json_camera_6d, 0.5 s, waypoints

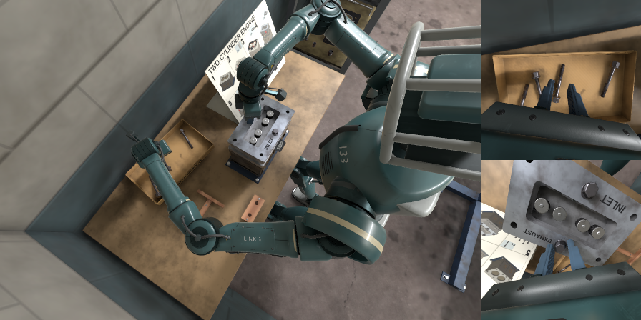R 29 -145 760, 0 32 95, 12 94 -32, 26. L -310 -13 875, -16 7 98, 82 -54 17, 26. Base. Camera 898, -1 -32 -95
{"right": {"position": [0.029, -0.145, 0.760], "rotation": [0.993, -0.116, 0.035, 0.121, 0.940, -0.319], "gripper": 0.026}, "left": {"position": [-0.310, -0.013, 0.875], "rotation": [-0.548, -0.836, -0.031, 0.821, -0.544, 0.174], "gripper": 0.026}, "base": [0.000, 0.000, 0.000]}

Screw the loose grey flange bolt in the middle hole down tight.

{"right": {"position": [0.029, -0.145, 0.761], "rotation": [0.914, -0.386, 0.126, 0.406, 0.865, -0.295], "gripper": 0.026}, "left": {"position": [-0.310, -0.013, 0.875], "rotation": [-0.548, -0.836, -0.031, 0.821, -0.545, 0.174], "gripper": 0.026}, "base": [0.000, 0.000, 0.000]}
